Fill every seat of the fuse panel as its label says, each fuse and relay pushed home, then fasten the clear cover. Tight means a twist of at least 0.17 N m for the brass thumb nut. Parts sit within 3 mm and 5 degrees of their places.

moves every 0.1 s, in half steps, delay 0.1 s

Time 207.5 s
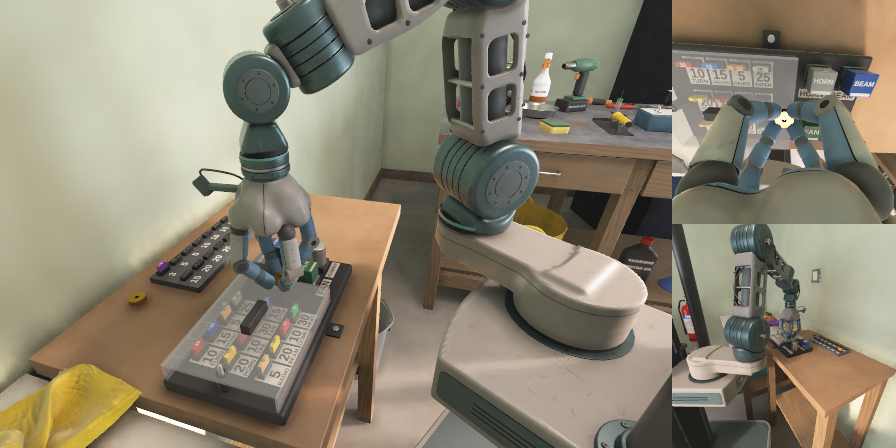C530 R478580353500600500586499550017t500482657i519500657m500519658r482500657e541485369

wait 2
R500496502500498500500t500513494i480500489m500478488r520500489
R500496500500492500500t500501500i501500500m500501500r501500500
R500492500500482502500t500498500i502500500m500502500r498500500
R500486500500468502500t500496500i504500500m500504500r496500500
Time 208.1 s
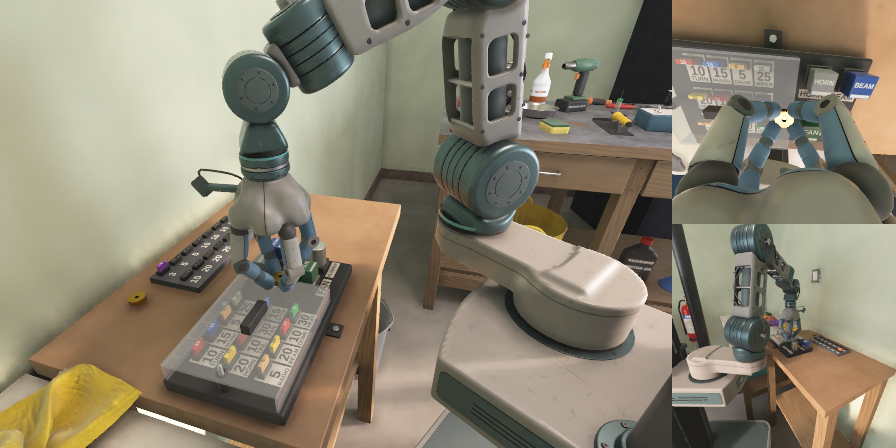C530 R478579353500600500584499554021t500481657i520500657m500521658r480500658e541485369

R500486502500438500500t500496499m500503499r497500499
R500494500500406498500m500503500
R500500500500390498500t500498500i502500500m500502500r498500500
R502500500500386500500
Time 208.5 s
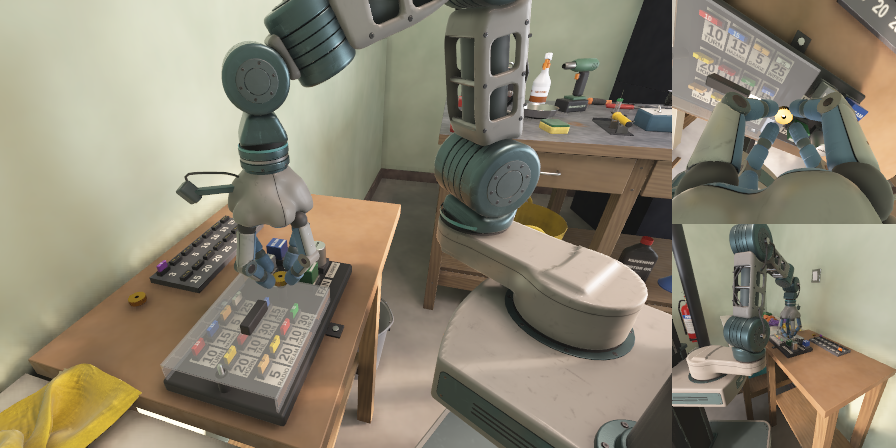C530 R478577353500600500547500588028t500477657i523500657m500524658r477500657e542485370

R500498500498384500500t500499501r498500501
R500500500500384500500
R500500500500386500500r499500500
R500500500500386500500i501500501
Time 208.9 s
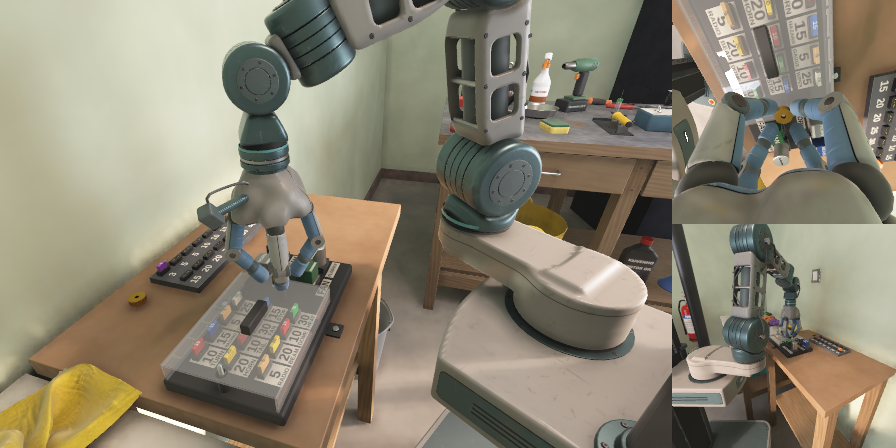C530 R478577353500600500466500594030t500475658i524500657m500525658r475500658e542485370

R500500500500386500500
R500500502500386500500
R500500500500386500500
R500500500500386498500
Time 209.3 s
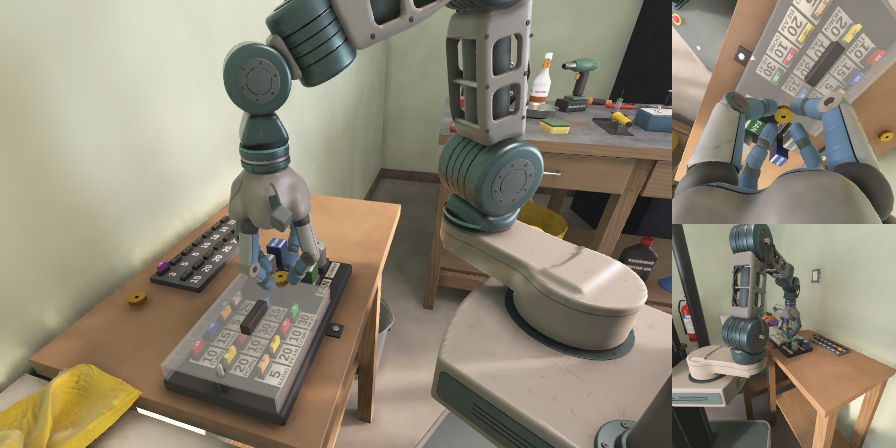C530 R478577353500600500408500539030t500475658i525500658m500525658r475500657e543485370

R500500500500386498500
R500500500500386500500
R500500500500386500500
R500500500500386500500
